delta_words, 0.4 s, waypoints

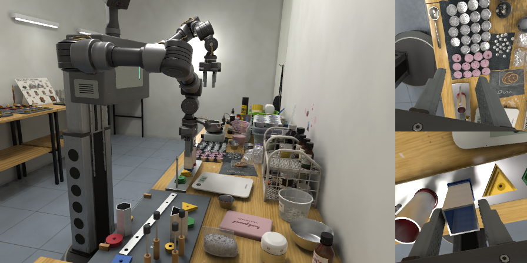R -24 365 1105, 0 100 0, -21 0 -98, 44. L 66 91 1444, 0 100 0, 87 0 -49, 40. Base. Camera 461, 1 24 97, 100 -4 0

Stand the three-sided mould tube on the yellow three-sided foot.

R left 2 up 55 near 31 cw 1 L right 0 B500500500
